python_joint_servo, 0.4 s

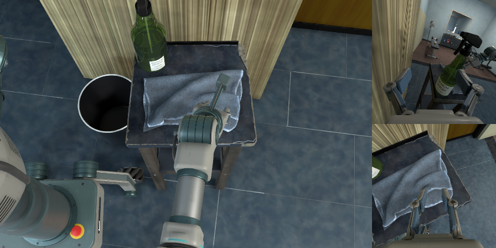R joints 103 5 -100 86 -96 47 18, 536 184 831, 23 52 -82, 92 -40 0, 35. L joints -36 21 76 136 -65 50 -27, 292 486 958, 98 -21 -7, -18 -95 27, 96. Torso joints 221. Camera 464 -155 1717, 0 33 -95, 100 -3 -1
right.servo_j([1.800, 0.094, -1.746, 1.500, -1.679, 0.816, 0.319])
right.gripper.move(0.035)
left.servo_j([-0.629, 0.367, 1.330, 2.372, -1.143, 0.879, -0.478])
left.gripper.move(0.096)
torso.move(0.221)

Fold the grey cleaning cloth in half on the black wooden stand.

right.servo_j([1.832, -0.006, -1.800, 1.504, -1.913, 0.890, 0.837])
